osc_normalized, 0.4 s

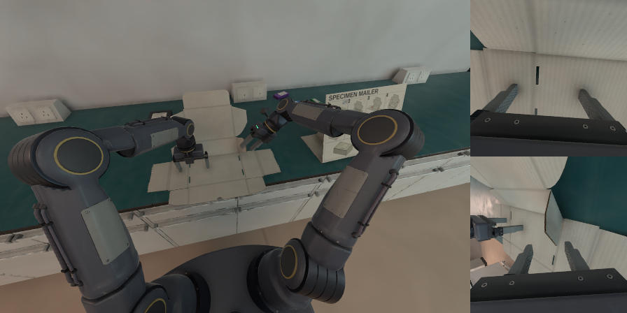R 520 -169 83, 3 64 -77, 21 -75 -62, 56. L 508 79 15, 0 0 -100, -3 -100 0, 110. Base. Camera 48 -16 573, 65 -13 -75, -20 -98 0

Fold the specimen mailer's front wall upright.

[-0.046, -0.018, 0.011, -0.067, -0.055, 0.070, -0.02, 0.000, 0.000, 0.000, 0.000, 0.000, 0.000, -0.99, 0.000, 0.000, 0.000]
